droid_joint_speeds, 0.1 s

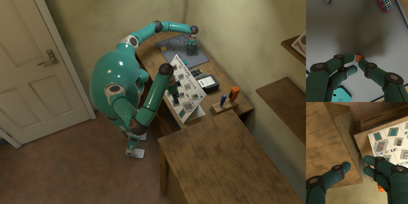R joints 102 79 -41 111 109 -113 -42, 391 -256 1236, 26 2 -97, -23 97 -4, 22, tips 0 -20 145, 12 19 146, -12 19 147. L joints 55 74 -47 63 -96 83 -7, 495 543 859, 0 1 -100, 99 -13 0, 3, tips 0 11 146, 12 -12 147, -12 -6 145. Torso joints 475. Base. Camera 379 -1019 2275, -9 57 -82, 99 11 -3

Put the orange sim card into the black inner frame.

[0.00, 0.00, 0.00, 0.00, 0.00, 0.00, 0.00, 0.82, 0.000, 0.000, 0.000, 0.000, 0.000, 0.000, 0.000, 0.000, 0.000, 0.01, 0.02, 0.01, 0.02, 0.01, 0.02, 0.01, 1.00, 0.000, 0.000, 0.000, 0.000, 0.000, 0.000, 0.000, 0.000, 0.000, 0.000, 0.000, 0.000, 0.00]
